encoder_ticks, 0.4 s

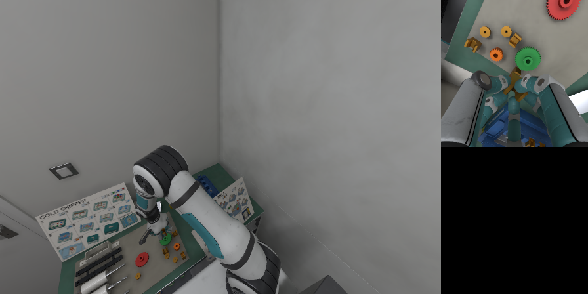R joints -26 42 111 -8 29 50, 495 196 179, 0 -7 -100, 96 -29 2, 23, tips 0 -21 148, 13 -4 144, 12 17 148, -10 13 147, -16 -6 146. Torso joints 872. Base. Camera 15 141 1033, 67 -44 -60, -55 -83 0
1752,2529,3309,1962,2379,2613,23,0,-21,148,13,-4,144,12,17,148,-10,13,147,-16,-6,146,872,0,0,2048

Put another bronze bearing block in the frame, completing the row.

1883,2560,3239,1976,2405,2468,8,1,-10,143,11,-3,143,2,5,141,-5,10,144,-10,-6,143,872,0,0,2048
